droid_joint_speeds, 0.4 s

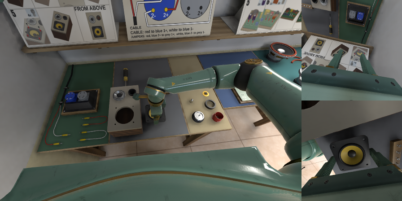R joints 75 21 -102 105 -142 93 -28, 369 -48 59, 0 -1 -100, 100 -2 0, 104. L joints 119 -5 87 56 -45 -130 -3, 578 422 473, 23 -11 -97, 3 99 -11, 53. Torso joints 359. Base. Head -5 59. Camera 126 -6 597, 51 -4 -86, -9 -100 0

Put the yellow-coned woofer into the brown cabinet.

[0.17, 0.03, 0.06, 0.17, 0.10, 0.15, 0.01, 0.15, 0.00, 0.00, 0.00, 0.01, 0.00, 0.00, -0.01, 0.51, 0.000, 0.000, 0.000, 0.000, 0.00, 0.00]
